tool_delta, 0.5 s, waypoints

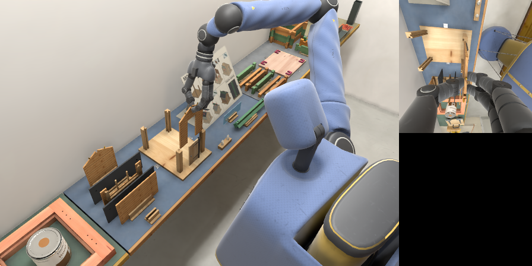R -3 748 900, -17 94 -30, 79 -5 -60, 0, tips 0 -12 176, 15 10 178, -15 10 178. Base. Camera 1066, 1 70 71, 100 -2 0

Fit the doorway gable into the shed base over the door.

R526495572499500501500t500525486i500479490m500481490 B500500500
